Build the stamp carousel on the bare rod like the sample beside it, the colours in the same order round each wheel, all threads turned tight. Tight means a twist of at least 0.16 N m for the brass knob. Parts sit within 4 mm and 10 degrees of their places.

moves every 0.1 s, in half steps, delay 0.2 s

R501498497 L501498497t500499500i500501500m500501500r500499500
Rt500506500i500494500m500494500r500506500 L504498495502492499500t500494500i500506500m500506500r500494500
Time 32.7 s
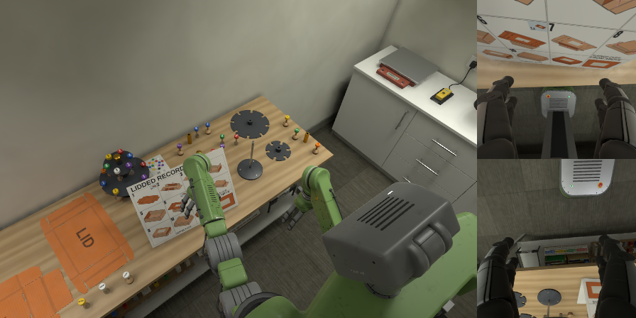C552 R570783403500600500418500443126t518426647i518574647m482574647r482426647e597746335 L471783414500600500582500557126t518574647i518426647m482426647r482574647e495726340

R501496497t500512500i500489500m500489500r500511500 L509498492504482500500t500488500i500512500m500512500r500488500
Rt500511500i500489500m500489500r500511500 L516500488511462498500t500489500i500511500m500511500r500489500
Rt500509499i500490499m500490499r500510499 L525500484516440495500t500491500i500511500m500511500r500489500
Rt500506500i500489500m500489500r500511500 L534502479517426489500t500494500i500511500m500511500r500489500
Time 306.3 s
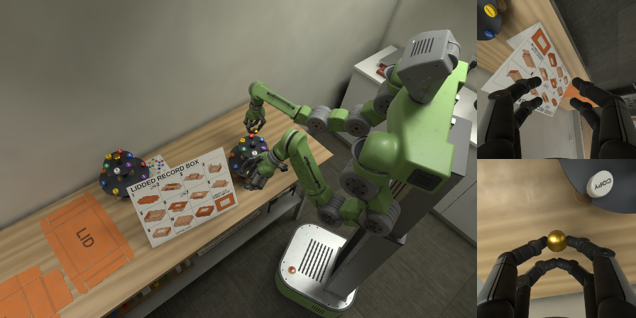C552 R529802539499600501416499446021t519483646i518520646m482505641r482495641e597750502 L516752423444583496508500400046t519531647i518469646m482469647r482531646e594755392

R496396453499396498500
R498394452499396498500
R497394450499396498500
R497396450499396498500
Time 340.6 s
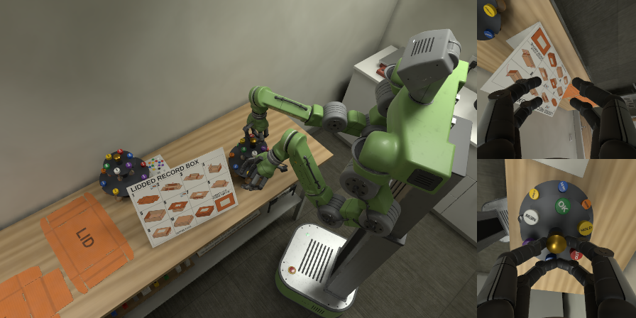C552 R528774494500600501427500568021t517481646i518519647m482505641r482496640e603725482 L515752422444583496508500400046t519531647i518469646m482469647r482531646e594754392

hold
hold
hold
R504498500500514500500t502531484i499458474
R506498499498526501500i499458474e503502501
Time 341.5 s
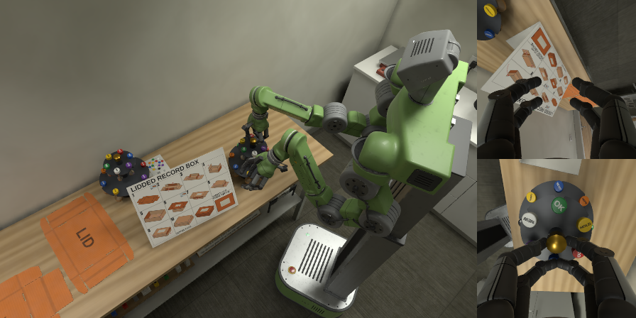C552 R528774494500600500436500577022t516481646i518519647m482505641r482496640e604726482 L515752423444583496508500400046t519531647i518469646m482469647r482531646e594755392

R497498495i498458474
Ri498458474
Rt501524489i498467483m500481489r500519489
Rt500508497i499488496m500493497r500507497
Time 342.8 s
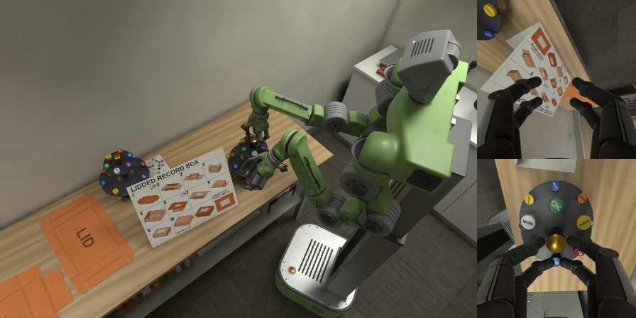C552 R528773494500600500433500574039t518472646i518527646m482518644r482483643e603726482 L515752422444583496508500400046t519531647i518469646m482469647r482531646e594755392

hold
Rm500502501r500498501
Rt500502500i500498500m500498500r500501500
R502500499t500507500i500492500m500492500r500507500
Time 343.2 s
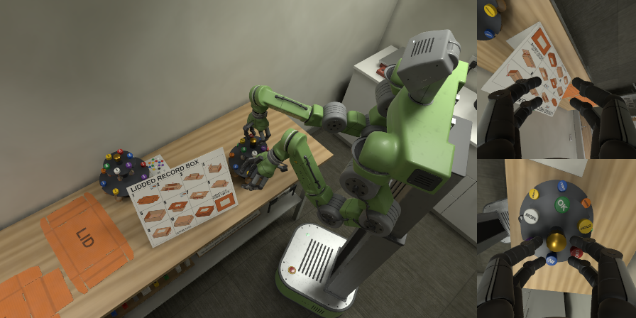C552 R528773494500600500426500567041t518472646i518528646m482527646r482473646e603726482 L515752423444583496508500400046t519531647i518469646m482469647r482531646e594755392

Rt500511500i500489500m500488500r500511500
Rt500511500i500488500m500489500r500511500
R503498501498504501500t500505500i500495500m500496500r500504500
R505498497500522500500t500510495i500484493m500487494r500512494
R507500496500542500500t500522489i500468483m500473485r500526486e503498498
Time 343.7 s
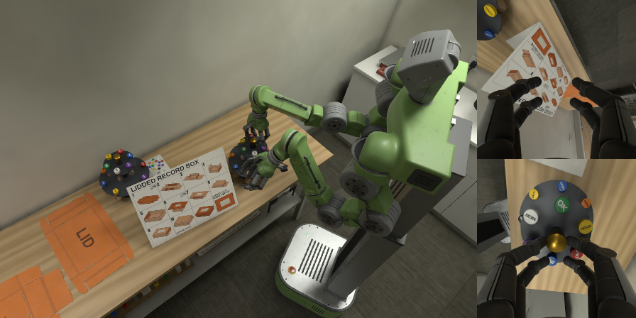C552 R528773494500600500426500568025t518480647i518521648m482516646r482483646e603726482 L516752423444583496508500400046t519531647i518469646m482469647r482531646e594755392

R507498493500552500500t500529484i500458474m500466477r500534478e503508498 Le498498501
R507498493500550500500m500475483r500525484e503506498
R503496493501532502500i500461477m500476484r500524485e501500497
Ri500462478m500477485
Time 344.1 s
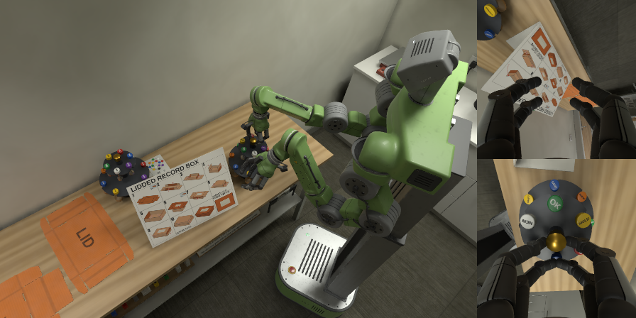C552 R529774494500600500445500584022t517481646i518519646m482504641r482494641e604726482 L516752423444583496508500400046t519531647i518469646m482469647r482531646e594755392

hold
R496496498498502501500
hold
hold
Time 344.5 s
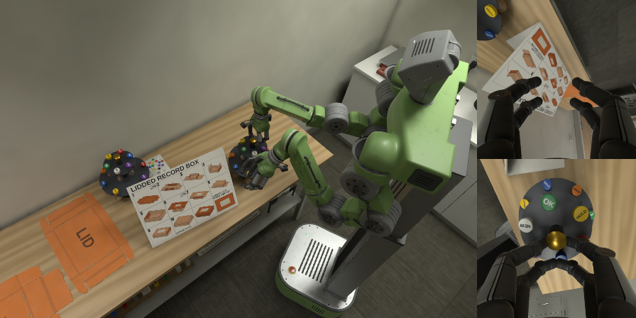C552 R530774493500600500457500590021t517482645i518518645m482504640r482494640e604727481 L516752423444583496508500400046t519531647i518469646m482469647r482531646e594754392

Rt502522490i499470485m500482489r500518490
R498494497t501508497i500489496m500493497r500507497
Rt500499500i500500501m500501500r500499500
R498496497t500499500i500501500
Rt500499500i500501500m500501500r500499500
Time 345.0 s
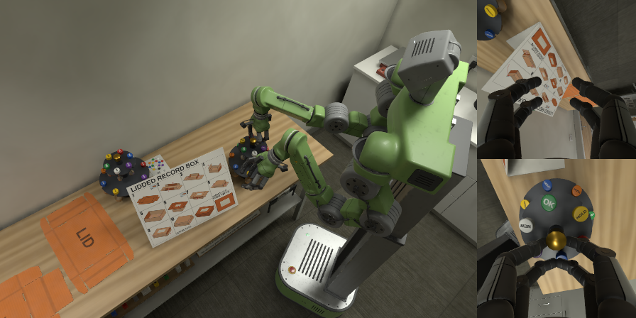C552 R530774493500600500457500590023t517480646i518519646m482505641r482494641e604726482 L516752423444583496508500400046t519531647i518469646m482469647r482531646e594754392

R499494498t500499500i500501500m500501500r500499500
R502486499t500495499i500505499m500508501r500492501
R503476501t501487500i500512500m500520504r500481504e496496500 Le498498501
R503468501t501488500i500514500m500522504r500479504e494494501
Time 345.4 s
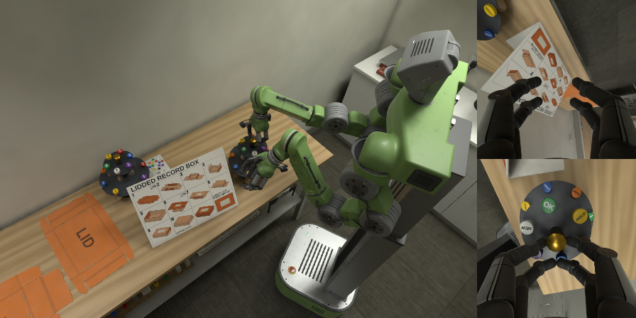C552 R529772493500600500458500591030t517477646i518523646m482509642r482490641e604726481 L515752423444583496508500400046t519531647i518469646m482469647r482531646e594754392

R505466504t501494501i500508501m500518504r500483504e494486501
R514470522500504500500e503488508
R529478546500506500500m500505501r500495501e511498517
R543488572500510500500
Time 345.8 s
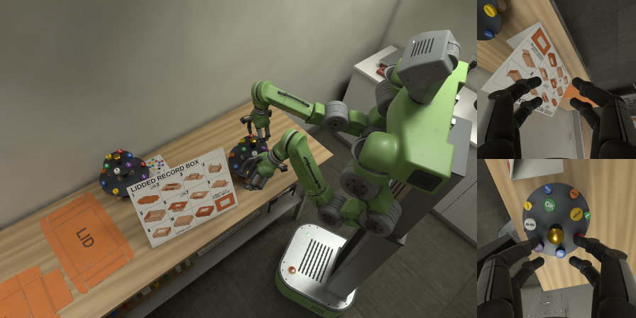C552 R530767493500600500458500591053t518466646i518534646m482530646r482470646e603724482 L515752423444583496508500400046t519531647i518469646m482469647r482531646e594754392

R552494590500512500500m500502500
R554498598500514500500r500499500
R556500600502514499500
R556500597502514499500
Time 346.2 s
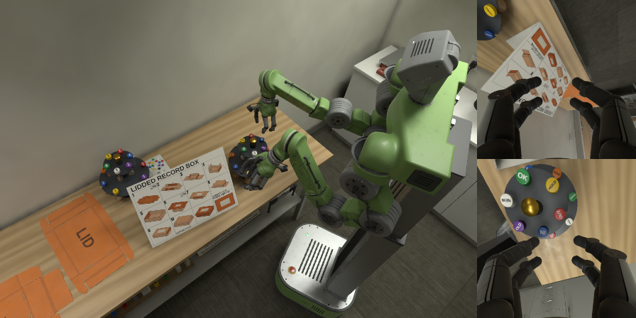C552 R538764509499600499465500594052t518466647i518534647m482533647r482467647e608724486 L516752423444583496508500400046t519531647i518469646m482469647r482531646e594754392

R552498590502512499500
R543498572502510499500
R531498554502508499500
R517500527
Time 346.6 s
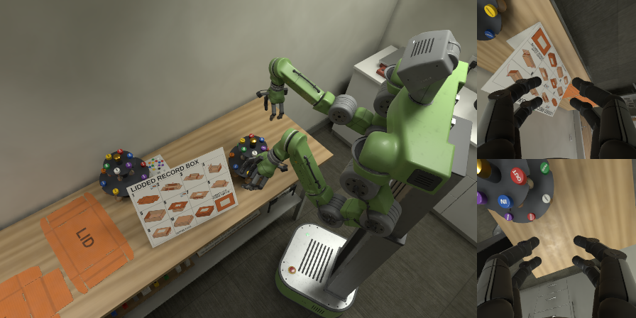C552 R549764529499600500474500597052t518466647i518534647m482534647r482466647e613725493 L516752423444583496508500400046t519531647i518469646m482469647r482531646e594754392

R507498507
hold
hold
R501500497
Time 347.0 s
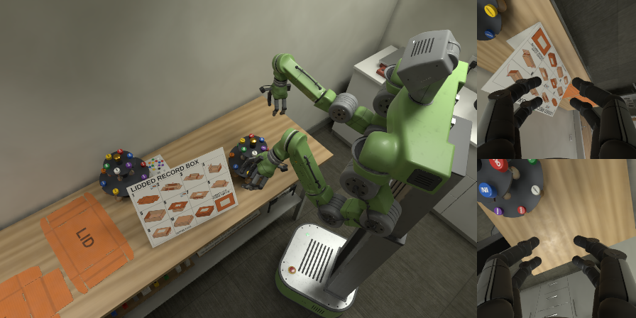C552 R552764535500600500477500597052t518466647i518534647m482534647r482466647e615725495 L516752423444583496508500400046t519531647i518469646m482469647r482531646e594754392

hold
hold
hold
hold
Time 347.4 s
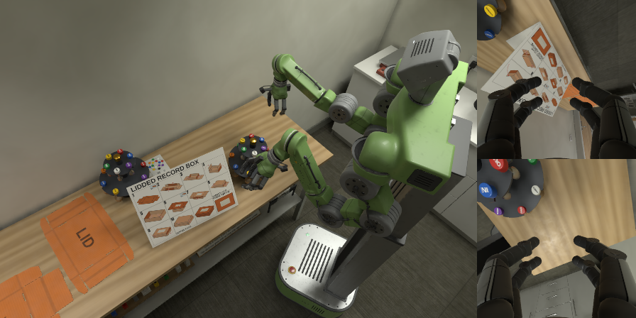C552 R552765534500600500477500597052t518466647i518534647m482534647r482466647e615725495 L516752423444583496508500400046t519531647i518469646m482469647r482531646e594754392

hold
hold
hold
hold
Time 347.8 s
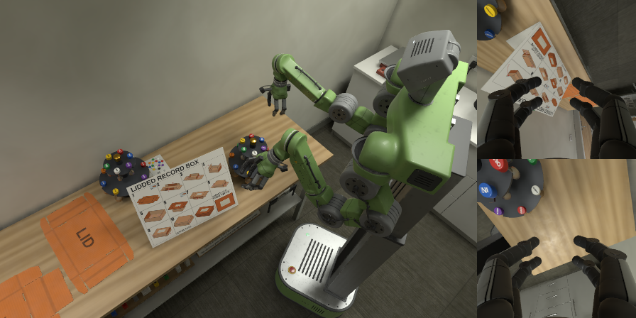C552 R552765534500600500477500597052t518466647i518534647m482534647r482466647e614725495 L516752423444583496508500400046t519531647i518469646m482469647r482531646e594754392

hold
hold
hold
hold
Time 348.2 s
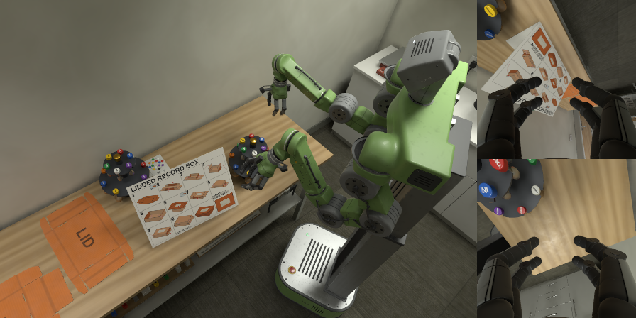C552 R552765534500600500477500597052t518466647i518534647m482534647r482466647e614725495 L516752423444583496508500400046t519531647i518469646m482469647r482531646e594754392

done
